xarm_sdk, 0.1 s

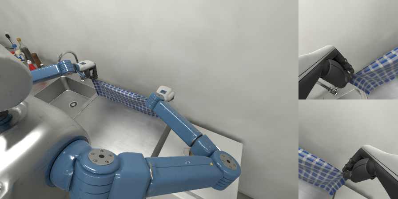R 756 -188 311, 32 1 -95, 95 0 32, 0, tips 20 53 178, 33 68 177, 6 69 178, -15 61 80, -31 59 72. L 751 395 307, 31 0 -95, -95 -1 -31, 0, tips 20 -49 175, 33 -66 177, 5 -65 176, -15 -61 80, -31 -59 72. Camera -10 -437 1149, 63 29 -72, 45 -89 3
right.set_servo_cartesian([755.7, -187.8, 310.6, 161.2, -0.6, 90.0])
right.set_gripper_position(0)
right.move_thumb(19.8, 53.1, 178.3)
right.move_index(33.2, 68.2, 177.4)
right.move_middle(6.2, 69.4, 177.9)
right.move_ring(-14.7, 61.1, 79.6)
right.move_little(-31.4, 59.2, 72.1)
left.set_servo_cartesian([751.3, 395.1, 306.9, -162.2, -0.2, -89.6])
left.set_gripper_position(0)
left.move_thumb(20.0, -49.1, 174.6)
left.move_index(32.6, -65.6, 176.6)
left.move_middle(5.3, -65.3, 175.7)
left.move_ring(-14.8, -60.9, 79.6)
left.move_little(-31.3, -59.4, 72.2)

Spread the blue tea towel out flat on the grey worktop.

right.set_servo_cartesian([726.3, -188.7, 283.4, 161.4, -0.5, 90.0])
right.move_thumb(25.6, 94.1, 160.9)
right.move_index(28.6, 53.3, 171.0)
right.move_middle(7.2, 53.7, 168.8)
right.move_ring(-15.0, 61.5, 79.4)
right.move_little(-30.8, 59.1, 72.0)
left.set_servo_cartesian([721.6, 394.9, 280.5, -162.5, -0.3, -89.7])
left.move_thumb(25.1, -76.6, 164.6)
left.move_index(28.8, -52.9, 171.2)
left.move_middle(7.4, -54.5, 169.3)
left.move_ring(-15.1, -61.3, 79.2)
left.move_little(-30.5, -58.9, 72.0)
